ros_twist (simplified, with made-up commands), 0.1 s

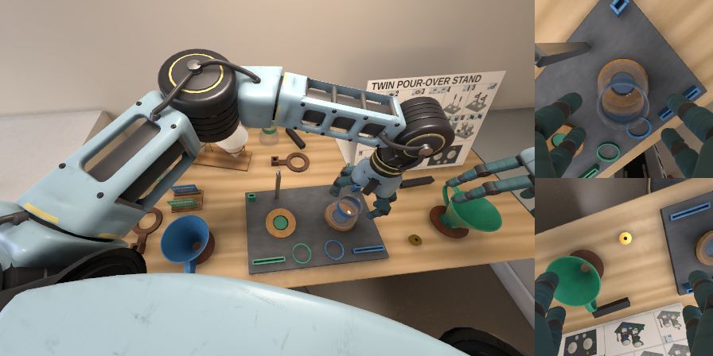R 364 -378 1021, 0 0 -100, 0 100 0, 112, tips 19 -66 131, 19 66 131, -19 66 131, -19 -66 131. L 363 -161 926, -1 -1 -100, -47 -89 1, 74, tips 19 45 131, 19 -45 131, -19 -45 132, -19 45 131. Base. Head 12 57. Camera 121 11 1336, 53 11 -84, 20 -98 0

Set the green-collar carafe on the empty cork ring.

right_twist: {linear: {x: 0.000, y: 0.000, z: 0.000}, angular: {x: 0.00, y: 0.00, z: 0.00}}
right_gripper: {position: 0.112}
right_thumb: {thumb_x: 0.000, thumb_y: 0.000, thumb_z: 0.000}
right_index: {index_x: 0.000, index_y: 0.000, index_z: 0.000}
right_middle: {middle_x: 0.000, middle_y: 0.000, middle_z: 0.000}
right_ring: {ring_x: 0.000, ring_y: 0.000, ring_z: 0.000}
left_twist: {linear: {x: 0.000, y: 0.000, z: 0.000}, angular: {x: 0.00, y: 0.00, z: 0.00}}
left_gripper: {position: 0.074}
left_thumb: {thumb_x: 0.000, thumb_y: 0.000, thumb_z: 0.000}
left_index: {index_x: 0.000, index_y: 0.000, index_z: 0.000}
left_middle: {middle_x: 0.000, middle_y: 0.000, middle_z: 0.000}
left_ring: {ring_x: 0.000, ring_y: 0.000, ring_z: 0.000}
cmd_vel: {linear: {x: 0.000, y: 0.000}, angular: {z: 0.00}}
head: {pan: 0.00, tilt: 0.00}
